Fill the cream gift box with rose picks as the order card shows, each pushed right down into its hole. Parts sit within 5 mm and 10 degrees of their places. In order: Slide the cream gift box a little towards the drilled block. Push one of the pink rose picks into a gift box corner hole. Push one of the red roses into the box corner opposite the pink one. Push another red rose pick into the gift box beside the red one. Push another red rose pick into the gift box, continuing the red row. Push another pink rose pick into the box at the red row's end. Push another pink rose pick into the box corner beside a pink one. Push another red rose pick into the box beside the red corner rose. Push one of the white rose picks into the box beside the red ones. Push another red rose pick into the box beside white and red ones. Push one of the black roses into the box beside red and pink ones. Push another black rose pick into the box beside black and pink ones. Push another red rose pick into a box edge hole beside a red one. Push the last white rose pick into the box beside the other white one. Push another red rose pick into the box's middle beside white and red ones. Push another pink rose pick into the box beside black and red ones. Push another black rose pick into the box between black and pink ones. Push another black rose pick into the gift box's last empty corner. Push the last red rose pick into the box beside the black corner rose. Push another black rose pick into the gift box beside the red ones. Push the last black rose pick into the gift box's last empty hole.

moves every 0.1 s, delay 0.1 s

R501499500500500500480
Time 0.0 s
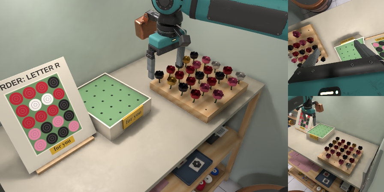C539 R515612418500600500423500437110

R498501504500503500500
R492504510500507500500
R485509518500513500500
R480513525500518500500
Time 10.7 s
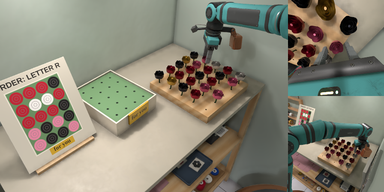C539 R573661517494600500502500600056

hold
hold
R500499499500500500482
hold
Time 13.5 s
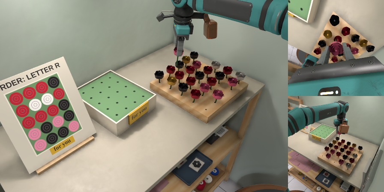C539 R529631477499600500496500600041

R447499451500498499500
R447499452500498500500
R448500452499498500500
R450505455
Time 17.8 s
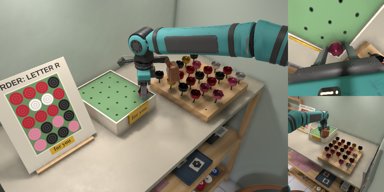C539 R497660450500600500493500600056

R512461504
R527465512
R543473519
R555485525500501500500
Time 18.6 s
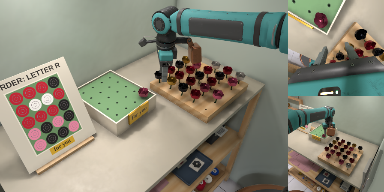C539 R522646461500600500495500600056

R565499529500502499500
R564499529500502499500
R564500529501502498500
R564500529501502498500
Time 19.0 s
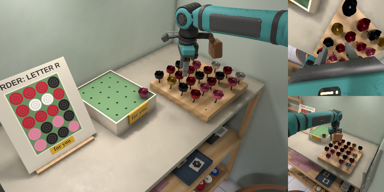C539 R544646471501600499497501600056

R564500529501502498500
R564500529500502498500
R564499529500502498500
R564499529501502498500
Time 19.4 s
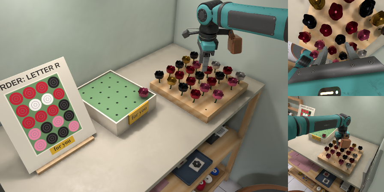C539 R566646481502600499499501600056

R564501529501502499500
R560506527
R554512524
R539519518
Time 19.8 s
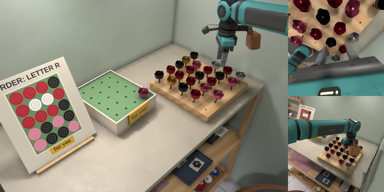C539 R587648490502600500501500600056

R524521510
R510516504
hold
hold
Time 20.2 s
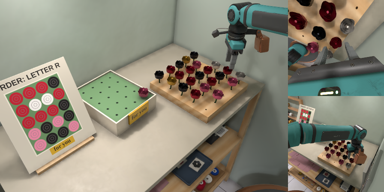C539 R595654494503600500501500600056

hold
R500499499
hold
hold
R499499499
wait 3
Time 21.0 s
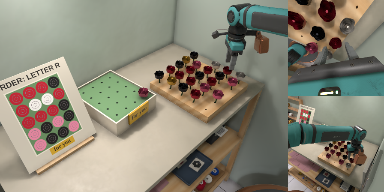C539 R595654494503600500501500600056

R499504498500500499500
R497509498500500498500
R497516498
R498519499500500498500
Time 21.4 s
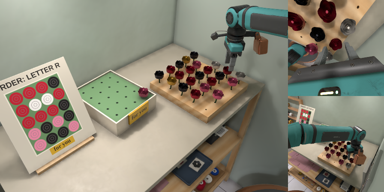C539 R594657494505600500501500600056

R500517499
R500511499
R500505499
hold
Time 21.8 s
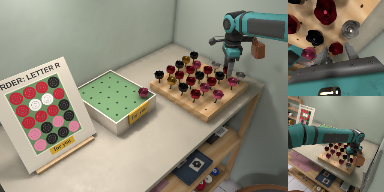C539 R594662494506600500501500600056

hold
R500499499500500500482
hold
hold
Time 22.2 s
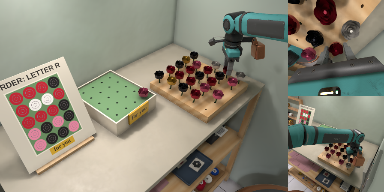C539 R594662494506600500501500600041

hold
hold
R500498499500500500496
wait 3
R501489499
R500478499
R500459499
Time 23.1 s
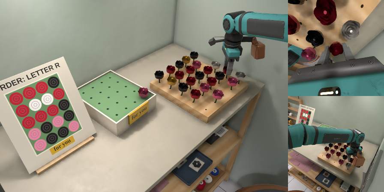C539 R594662494506600499501500600041

R497445498
R488436496
R476438492
R459451488
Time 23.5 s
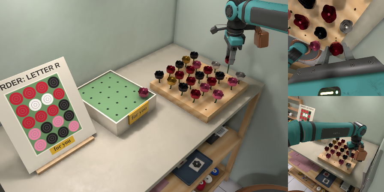C539 R592643493506600500501500600041

R446466484500500501500
R436482482
R432491481500499502500
R430497480
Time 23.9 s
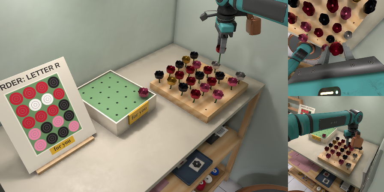C539 R574632489506600500501500600041

R430499480
R430500480500499501500
R430499481500498502500
R430500481
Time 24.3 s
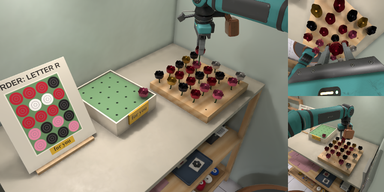C539 R553631484505600500501500600041

R430500481500498502500
R430500480
R429499480500498502500
R430500480
